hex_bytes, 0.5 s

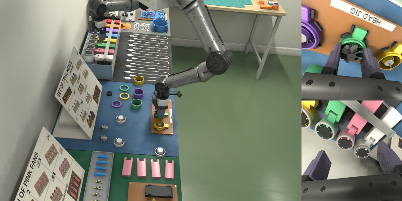R -230 935 1690, -5 100 6, 67 7 -74, 94. L 151 1142 1294, -1 100 0, 17 0 -99, 42. Base. Camera 1182, 6 64 77, 100 -9 0

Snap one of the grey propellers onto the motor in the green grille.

8008008008008008000008008007CD8097FB7FF661800800800
